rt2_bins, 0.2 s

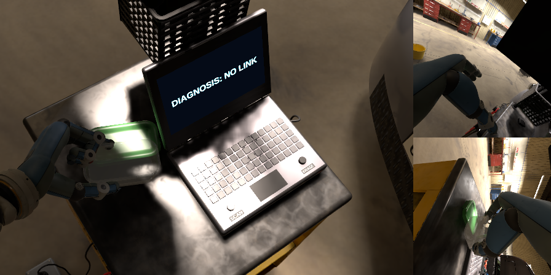R 652 -376 1018, 56 -57 -60, 72 70 1, 47, tips 27 25 198, 27 125 200, 11 72 101, -19 68 90. L 629 79 1267, 54 -67 -51, -76 -65 6, 154, tips 26 17 196, 37 -167 199, 7 -168 200, -22 -169 194. Camera 377 -714 1988, 42 18 -89, 54 -84 8

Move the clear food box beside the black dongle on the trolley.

0 118 108 114 128 128 128 201 128 128 128 128 128 128 128 128 128 128 128 128 128 128 128 128 128 128 0 128 128 128 128 128 128 128 128 128 128 128 128
